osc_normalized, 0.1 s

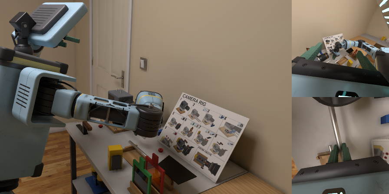R 503 -249 935, 9 27 -96, 95 -30 0, 14. L 312 39 1366, 44 -89 -15, -90 -43 -9, 110. Base. Camera -363 -989 1474, 74 60 -29, 64 -76 6

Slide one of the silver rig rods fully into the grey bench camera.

[0.000, 0.000, 0.000, 0.000, 0.000, 0.000, 1.00, 0.000, 0.000, 0.000, 0.000, 0.000, 0.000, -1.00, 0.000, 0.000, 0.000]
